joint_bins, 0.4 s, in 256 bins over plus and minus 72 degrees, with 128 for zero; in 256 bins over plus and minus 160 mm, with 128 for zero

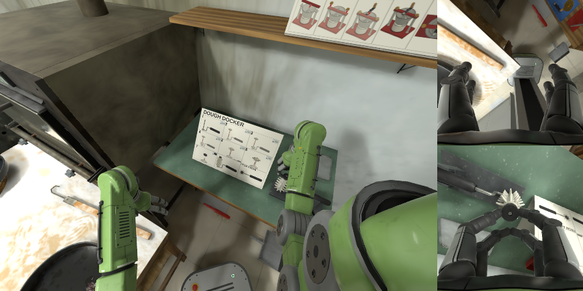R joints 32 -15 64 65 117 152 13, 420 -410 148, 0 0 -100, 31 95 0, 23, tips 19 -19 146, 18 20 146, -18 6 141, -18 -6 141. L joints 1 -46 84 69 129 136 -142, 394 200 129, 0 0 -100, 0 -100 0, 126, tips 18 74 147, 18 -74 147, -18 -74 147, -18 74 147. Torso joints 826. Base. Camera 107 -20 809, 62 -15 -77, -24 -97 0

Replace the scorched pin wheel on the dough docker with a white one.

131 126 131 126 130 126 211 16 128 128 128 128 128 128 128 128 128 128 128 128 128 129 126 130 127 130 127 255 128 128 128 128 128 128 128 128 128 128 128 128 128 128 128 128
